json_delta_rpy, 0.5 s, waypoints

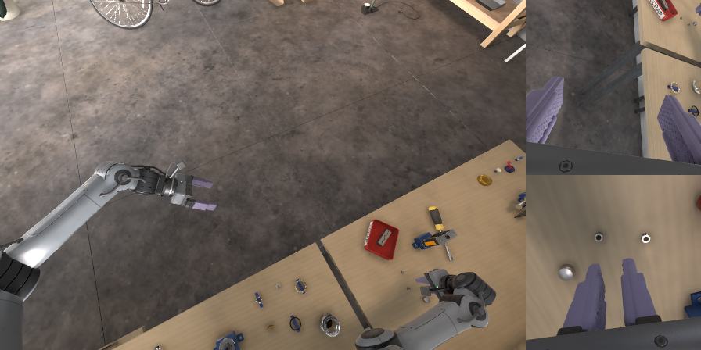R 143 -596 78, 0 -1 -100, 96 29 0, 20. L 462 171 260, -4 -80 -59, -89 -24 38, 94. Base. Camera 219 -2 972, 40 -2 -92, -4 -100 0

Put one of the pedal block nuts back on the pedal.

{"right": {"position": {"x": -20.4, "y": 14.5, "z": -32.3}, "rotation": {"roll": 0.5, "pitch": -0.2, "yaw": 48.2}}, "left": {"position": {"x": 0.3, "y": -0.3, "z": 0.1}, "rotation": {"roll": 0.0, "pitch": -0.1, "yaw": 0.0}}}
